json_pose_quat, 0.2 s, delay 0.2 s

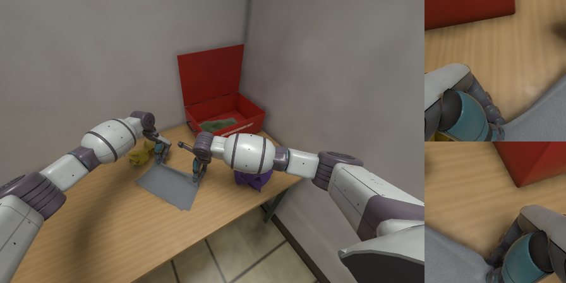R 575 -34 839, -33 37 -87, 74 -46 -49, 0, tips 21 44 154, 31 61 155, 5 60 154. L 722 142 840, -42 29 -86, -56 67 50, 0, tips 22 -47 154, 29 -64 155, 7 -60 154. Base. Head -12 45. Camera 115 -17 1546, 69 -15 -71, -21 -98 0
{"right": {"position": [0.575, -0.034, 0.839], "rotation": [0.251, -0.853, -0.452, 0.062], "gripper": 0.000, "thumb": [0.021, 0.044, 0.154], "index": [0.031, 0.061, 0.155], "middle": [0.005, 0.060, 0.154]}, "left": {"position": [0.722, 0.142, 0.840], "rotation": [0.147, 0.344, -0.901, -0.220], "gripper": 0.000, "thumb": [0.022, -0.047, 0.154], "index": [0.029, -0.064, 0.155], "middle": [0.007, -0.060, 0.154]}, "base": [0.000, 0.000, 0.000], "head": [-0.211, 0.786]}

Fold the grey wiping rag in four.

{"right": {"thumb": [0.025, 0.076, 0.141], "index": [0.028, 0.041, 0.146], "middle": [0.007, 0.051, 0.149]}, "left": {"thumb": [0.025, -0.080, 0.141], "index": [0.029, -0.041, 0.145], "middle": [0.007, -0.051, 0.150]}}
